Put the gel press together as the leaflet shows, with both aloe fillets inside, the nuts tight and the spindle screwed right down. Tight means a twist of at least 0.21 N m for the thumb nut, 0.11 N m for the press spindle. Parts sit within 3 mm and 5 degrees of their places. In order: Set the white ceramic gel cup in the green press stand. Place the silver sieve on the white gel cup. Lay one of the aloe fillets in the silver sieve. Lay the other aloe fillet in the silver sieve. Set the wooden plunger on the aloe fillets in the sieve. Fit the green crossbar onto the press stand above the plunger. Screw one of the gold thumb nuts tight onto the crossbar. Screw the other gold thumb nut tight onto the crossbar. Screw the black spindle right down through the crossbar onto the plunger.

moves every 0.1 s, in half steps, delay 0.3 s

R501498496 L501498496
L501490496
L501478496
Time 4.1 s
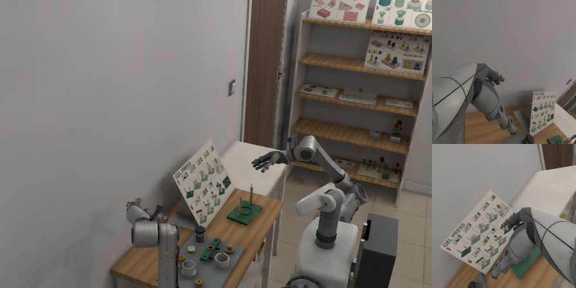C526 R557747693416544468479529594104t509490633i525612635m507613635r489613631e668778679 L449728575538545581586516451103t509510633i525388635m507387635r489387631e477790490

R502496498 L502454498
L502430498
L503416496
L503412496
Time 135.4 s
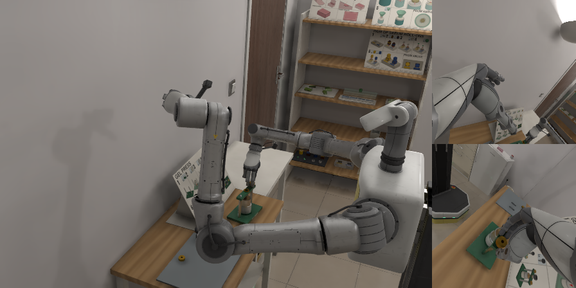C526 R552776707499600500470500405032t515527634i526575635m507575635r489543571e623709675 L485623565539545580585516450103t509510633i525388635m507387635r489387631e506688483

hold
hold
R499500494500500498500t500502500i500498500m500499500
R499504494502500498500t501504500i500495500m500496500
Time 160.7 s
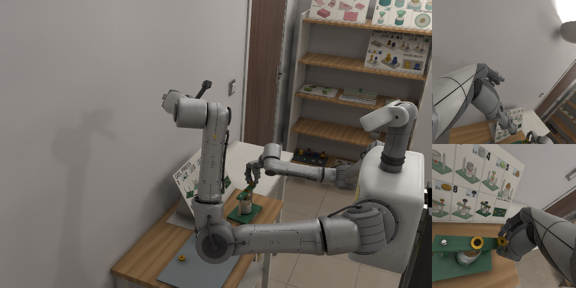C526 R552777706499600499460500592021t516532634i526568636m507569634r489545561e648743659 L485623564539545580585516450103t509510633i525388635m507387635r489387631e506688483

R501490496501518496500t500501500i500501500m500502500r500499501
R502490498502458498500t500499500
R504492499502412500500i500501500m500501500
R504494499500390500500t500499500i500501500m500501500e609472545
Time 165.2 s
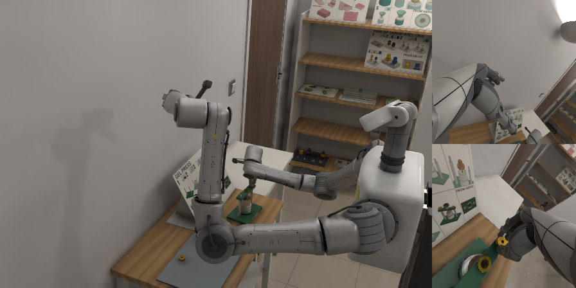C526 R552777706500600500527500596018t516533634i527566635m507568635r489547560e626747651 L485623565539545580585516450103t509510633i525388635m507387635r489387631e506688483

Ri500501500m500501500
hold
R502496498500500500500t500500499i500501500m500501500
R502490498i500501500
R502490498500478500500t499496500i500505500m500505500
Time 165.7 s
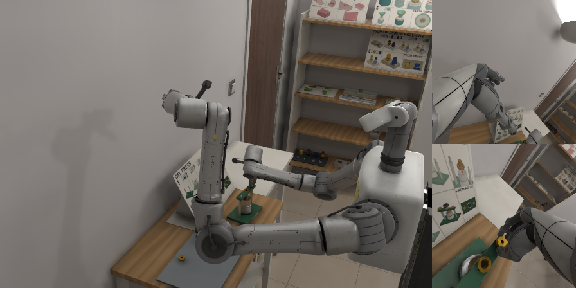C526 R552777706500600500527500596022t515530634i528568636m507569635r489547560e626747651 L485623565539545580585516450103t509510633i525388635m507387635r489387631e506688483

R502492500500440502500t499494500i499508499m500506500r500498505
R504496501500414502500t499496501i498506500r500497507e590486537
R504496499500404502500i498502500m500502500r500498508
R504500499500424502500t501505500i499494500m500495500r500499507
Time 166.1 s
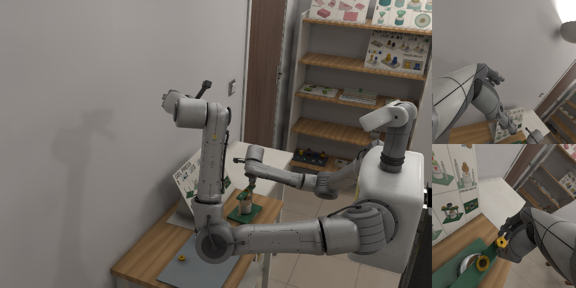C526 R552776706501600500516500599027t515528634i528571636m507572635r489547560e628747652 L485623564539545580585515450103t509510633i525388635m507387635r489387631e506688483

R502504498500462502500t501508500i500490500m500491500
R500504498t502511500i500489500m500489500
Rt500506499i499498499m500498499
Rt502521493i498493497m500494496r500500498
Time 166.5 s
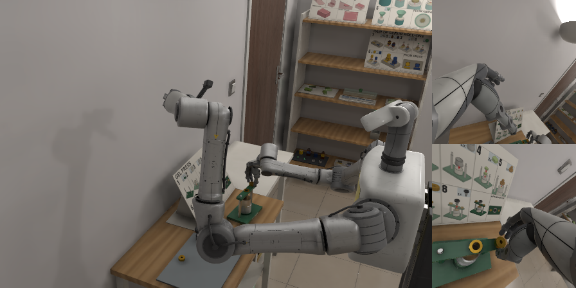C526 R552776707501600500459500591029t515527634i526572635m507573635r489544570e646743659 L486623565539545580585516450103t509510633i525388635m507387635r489387631e507688483

Rt504537484i497485493m499487492r500500497
Rt505542480i497480492m499483491r500500497
R500498500t505540481r500500497
R500498500500508500500t505541480i497478492m499482492r500500497
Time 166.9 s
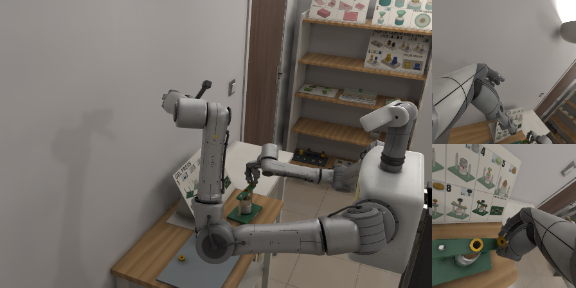C526 R552777706501600500458500591020t516532634i526569635m507568634r489544570e647743659 L485623564539545580585516450103t509510633i525388635m507387635r489387631e506688483

R500498500500524500500t505541480r500500497
R500498500500534500500t505541480r500501497
R498498500500538500500t505541480m501484493r500501497
R498498500502540500500t505541480r500501497
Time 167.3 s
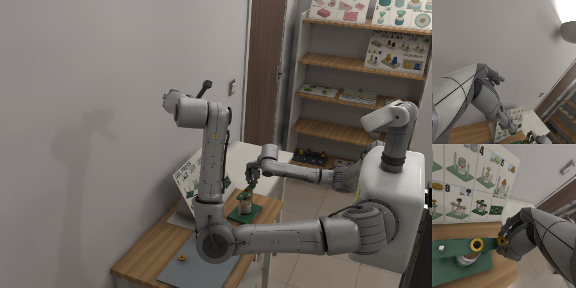C526 R552777706501600500462501592018t516534634i527568635m505566634r489544566e647743659 L485623564539545580585516450103t509510633i525388635m507387635r489387631e507688483

R498498500502542500500t505541480i494480492m501485493r500501497e451504487
R496498499500542500500t504540481m499485493
R496500499500542500500t504539481i494481492m499486493r500501498
R498500500500542500500t504537483i495482493m499486494r500501499
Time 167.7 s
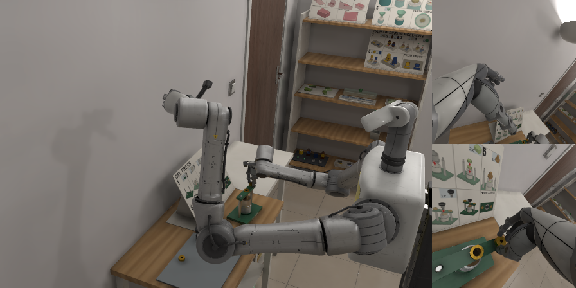C526 R553777706500600500488500599018t516533634i529567635m507566634r489545563e640746655 L485623564539545580585516450103t509510633i525388635m507387635r489387631e507688483

R500498500500542500500t504537483m500487494
R500498500500532498500t504537483
R500498500500518498500t504537483m499485493
Rt504538482m499484492
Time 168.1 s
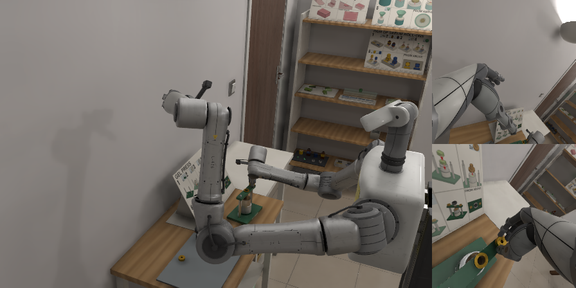C526 R552777706500600500516501599018t516533634i527567635m507567634r489546560e631747652 L485623564539545580585516450103t509510633i525388635m507387635r489387631e507688483

R504498499t504538482m499483492
Rt504539482m499482492
Rt502521493i498491497m500491497
Rt500499500i500499500m501500500
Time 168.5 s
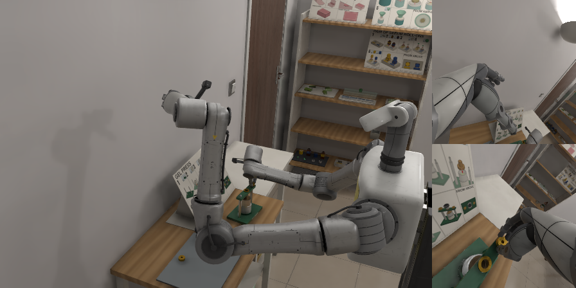C526 R552777706500600500527500596018t516533634i527566635m507568635r489546560e626747651 L485623564539545580585516450103t509510633i525388635m507387635r489387631e506688483

Ri500501500m501500500
Rm500501500
Rt500501500i499501500
Rt500500499i500501500m499501500
Rt499497500i500504500m500505500
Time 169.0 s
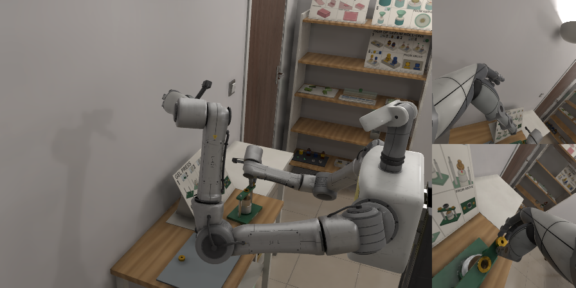C526 R552777707500600500527500596022t515530634i527568635m507569635r489546560e626747651 L485623564539545580585516450103t509510633i525388635m507387635r489387631e506688483

Rt499494499i499507500m500506500r500498505
Rt499495500m500504500r500499506
Rt500498500i499503500r500499506
Rr500499506
hold
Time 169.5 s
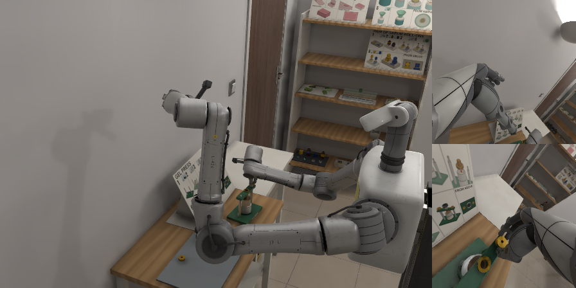C526 R552777706500600500527500596030t515527634i527572635m507574635r489546561e626747651 L485623565539545580585516450103t509510633i525388635m507387635r489387631e506688483

Rt500501500r500499504
hold
R502492498
R502486498
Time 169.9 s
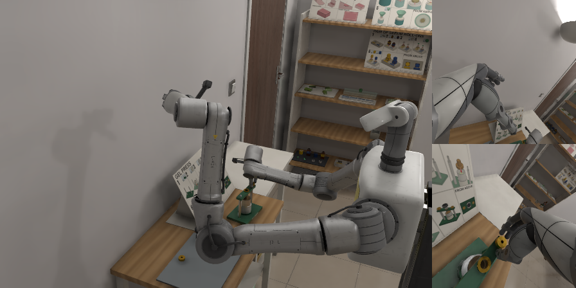C526 R552777706500600500527500596034t514525634i526576635m506575635r489544569e626747651 L485623565539545580585516450103t509510633i525388635m507387635r489387631e507688483

R499478496500498500500
R493472489500494500500
R483470475500490500500t500497500i500503500m500503500
R473474462500482500500e490496503
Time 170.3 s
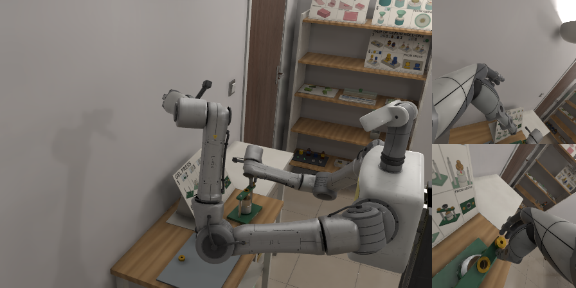C526 R552776707500600500527500596033t515526634i526576635m506575635r489544571e626747651 L485623565539545580585516450103t509510633i525388635m507387635r489387631e507688483

R461482446500474500500e490498499
R453492433500466500500
R444500424500462500500
R442502421500460500500
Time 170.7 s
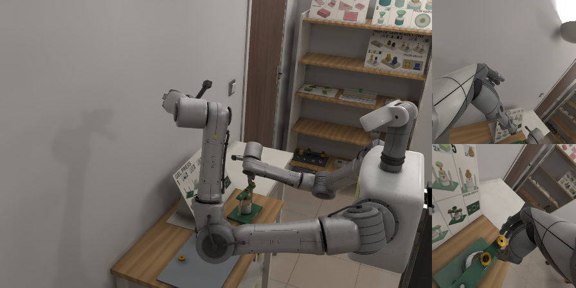C526 R548771702500600500520500598037t514524634i526578635m506577635r489544571e625746651 L485623565539545580585516450103t509510633i525388635m507387635r489387631e507688483

R440500421500460502500
R440500421498460502500e477502489
R442502421498460502500e475498490
R442500421498460502500e473498488
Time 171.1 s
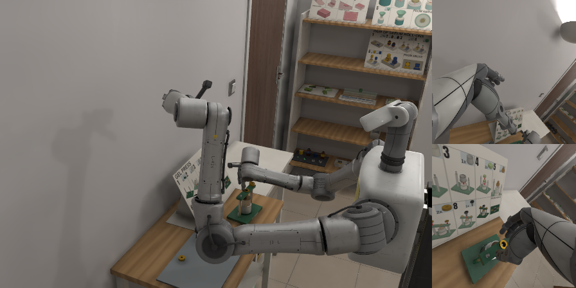C526 R537770687501600501493499600039t514523634i526579635m506578635r489544571e623747649 L485623564539545580585516450103t509510633i525388635m507387635r489387631e506688483

R442502421498460502500e472496486
R440502421500460502500e468496485
R440500423500460502500e465494487
R442500421498460502500e463494487
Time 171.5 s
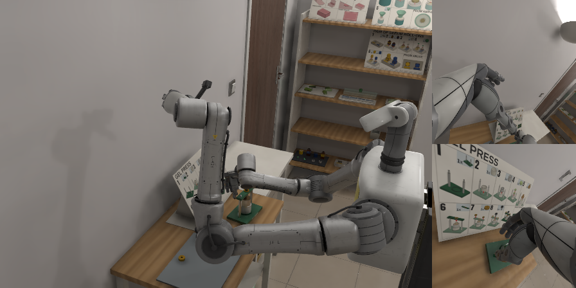C526 R524771671501600500465500594039t514523634i526579635m506578635r489544571e618748646 L485623564539545580585516450103t509510633i525388635m507387635r489387631e506687483

R442500423498460502500e464492485
R442504423500460502500e462490485
R442508423500460502500e462488483
R446516426498460502500e464490483
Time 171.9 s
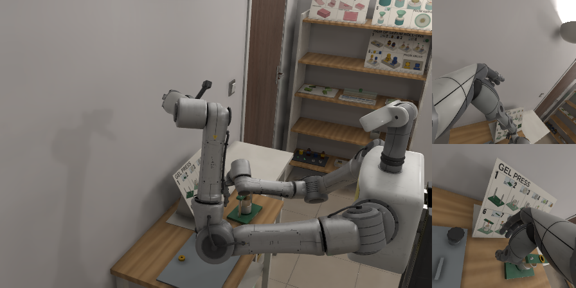C526 R512772654501600500439500579039t514523634i526579635m506578635r489544571e612747643 L485623564539545580585516450103t509510633i525388635m507387635r489387631e506688483

R447526430498460502500
R449538432498460502500
R451544435498460502500
R453550435500460502500
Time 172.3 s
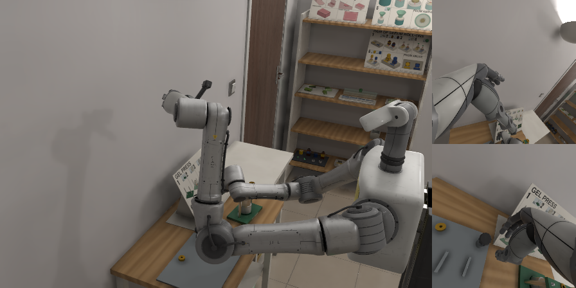C526 R499774638501600500419500558039t514523634i526579635m506578635r489544571e605745640 L485623564539545580585516450103t509510633i525388635m507387635r489387631e507687483

R452552437500462502500
R452552437498462502500
R456548441497464504500
R461542448497468504500
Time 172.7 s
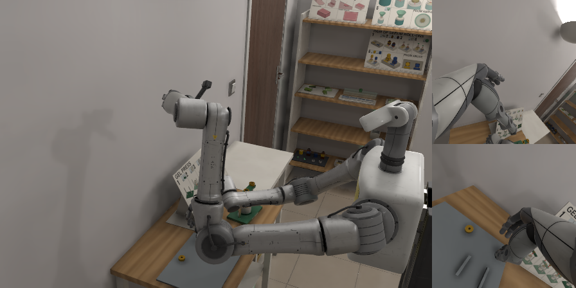C526 R488783624501600501405501532039t514523634i526579635m506578635r489544571e598744635 L485623564539545580585516450103t509510633i525388635m507387635r489387631e507688483

R471532462500474502500
R482522473500482502500
R490510484500490502500
R499504496
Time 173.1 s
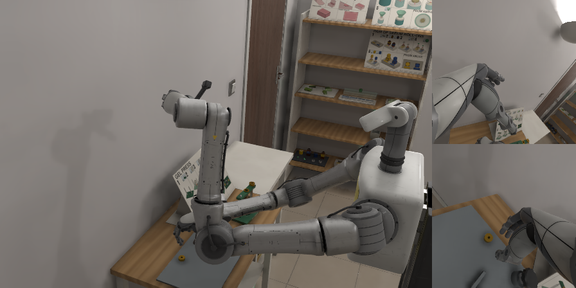C526 R479794611501600500400501506039t514523634i526579635m506578635r489544571e590742628 L485623564539545580585516450103t509510633i525388635m507387635r489387631e507688483

hold
hold
hold
R502498500
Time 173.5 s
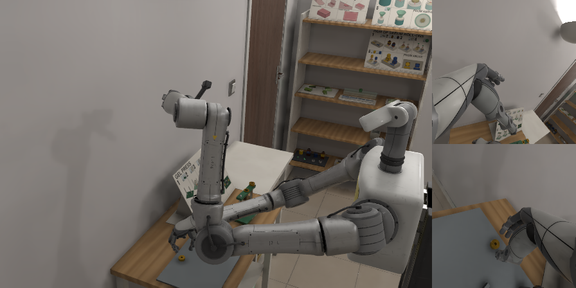C526 R475797607501600501400501497039t514523634i526579635m506578635r489544571e587740625 L485623564539545580585516450103t509510633i525388635m507387635r489387631e506688483

hold
R498506500
R496516499498500502500
R494528499
R492536499
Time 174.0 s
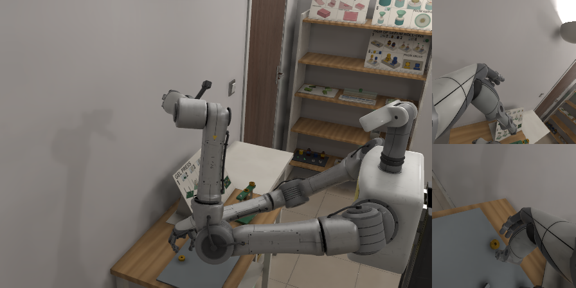C526 R475798607500600500400500497039t514523634i526579635m506578635r489544571e587741625 L485623564539545580585516450103t509510633i525388635m507387635r489387631e506688483

R494536499
R500530500t500502500i500499500m500499500
R504520499t501505500i500495500m500495500
R504510501i500492500m500492500
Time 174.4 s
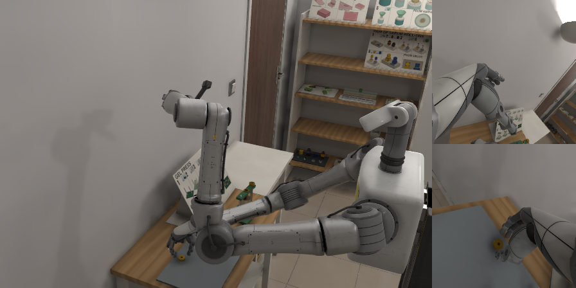C526 R473804607500600499400500497039t514523634i526579635m506578635r489544571e586741622 L485623564539545580585516450103t509510633i525388635m507387635r489387631e506688483

Rt501504500i500496500m500495500
Rt501503500i500495500m500495500
Rt500503500i500496500
Rt501503500
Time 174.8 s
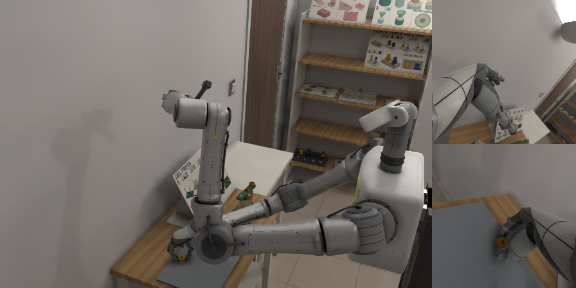C526 R473809607500600499400500497029t515527634i526573635m506572635r489544571e585741619 L485623564539545580585516450103t509510633i525388635m507387635r489387631e506688483

Rt500501500
Rt501512497i499495498m500494498r500500499
R504494501t502525492i498489496m500488495r500500497
R504490501t503531489i498486495m500486494
R502476500t502527490r500500497e492488511
